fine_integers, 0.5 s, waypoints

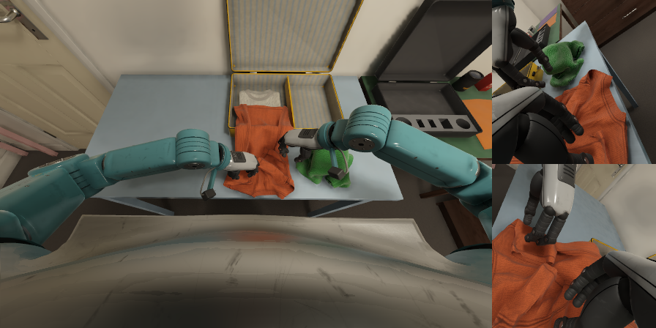R 363 -138 96, -2 -4 -100, 57 82 -4, 25, tips 15 27 124, 21 66 125, 4 67 125. L 311 11 63, -1 3 -100, -35 94 3, 25, tips 15 -27 124, 21 -67 126, 4 -67 125. Base. Head 1 66. Camera 130 1 554, 41 0 -91, 1 -100 0
36317,-13758,9640,-9292,-29948,603,2517,1496,2655,12441,2117,6638,12546,435,6707,12520,31062,1120,6340,5595,-30890,-520,2527,1496,-2680,12420,2144,-6711,12569,426,-6702,12522,0,0,0,112,11511

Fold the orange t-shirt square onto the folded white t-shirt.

56056,-15376,11346,-10345,-29691,-36,2591,1519,2659,12465,2117,6612,12565,447,6709,12512,32224,881,7279,2554,-31360,23,2602,1495,-2674,12446,2125,-6707,12563,437,-6683,12508,0,10,0,112,11512
